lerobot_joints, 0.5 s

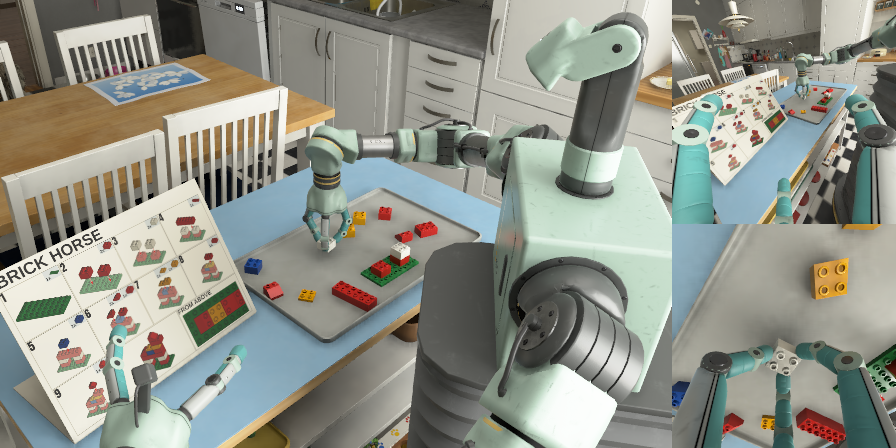R joints 38 63 -40 96 -148 114 7, 443 -457 862, 0 0 -100, -92 39 0, 31, tips 0 -22 145, 22 11 146, -21 11 146. L joints 33 39 3 93 -96 109 -154, 487 232 1116, 11 -98 -14, -91 -16 38, 142, tips 0 82 147, 71 -41 147, -71 -41 147. Torso joints 398. Base. Camera 203 729 1676, 15 -83 -54, -98 -19 1
{"right_j1.pos": 38.4, "right_j2.pos": 63.3, "right_j3.pos": -40.0, "right_j4.pos": 95.7, "right_j5.pos": -148.4, "right_j6.pos": 114.5, "right_j7.pos": 7.1, "right_grip.pos": 22, "right_thumb_x.pos": 0.0, "right_thumb_y.pos": -22.3, "right_thumb_z.pos": 145.1, "right_index_x.pos": 21.6, "right_index_y.pos": 11.3, "right_index_z.pos": 145.8, "right_middle_x.pos": -20.9, "right_middle_y.pos": 10.9, "right_middle_z.pos": 146.0, "left_j1.pos": 33.2, "left_j2.pos": 38.8, "left_j3.pos": 2.5, "left_j4.pos": 93.3, "left_j5.pos": -96.3, "left_j6.pos": 108.7, "left_j7.pos": -154.4, "left_grip.pos": 100, "left_thumb_x.pos": 0.0, "left_thumb_y.pos": 82.0, "left_thumb_z.pos": 146.6, "left_index_x.pos": 71.1, "left_index_y.pos": -41.0, "left_index_z.pos": 146.5, "left_middle_x.pos": -71.1, "left_middle_y.pos": -41.0, "left_middle_z.pos": 146.5, "t1.pos": 397.7, "forward.pos": 0.0, "left.pos": 0.0, "turn_left.pos": 0.0}

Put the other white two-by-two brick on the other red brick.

{"right_j1.pos": 22.2, "right_j2.pos": 74.5, "right_j3.pos": -29.7, "right_j4.pos": 121.8, "right_j5.pos": -142.0, "right_j6.pos": 111.7, "right_j7.pos": 31.6, "right_grip.pos": 12, "right_thumb_x.pos": 0.0, "right_thumb_y.pos": -15.5, "right_thumb_z.pos": 142.4, "right_index_x.pos": 8.0, "right_index_y.pos": 5.5, "right_index_z.pos": 140.2, "right_middle_x.pos": -7.7, "right_middle_y.pos": 4.8, "right_middle_z.pos": 140.4, "left_j1.pos": 33.2, "left_j2.pos": 38.8, "left_j3.pos": 2.5, "left_j4.pos": 93.3, "left_j5.pos": -96.3, "left_j6.pos": 108.7, "left_j7.pos": -154.4, "left_grip.pos": 100, "left_thumb_x.pos": 0.0, "left_thumb_y.pos": 82.0, "left_thumb_z.pos": 146.6, "left_index_x.pos": 71.1, "left_index_y.pos": -41.0, "left_index_z.pos": 146.5, "left_middle_x.pos": -71.1, "left_middle_y.pos": -41.1, "left_middle_z.pos": 146.5, "t1.pos": 397.7, "forward.pos": -0.1, "left.pos": -0.1, "turn_left.pos": 0.0}
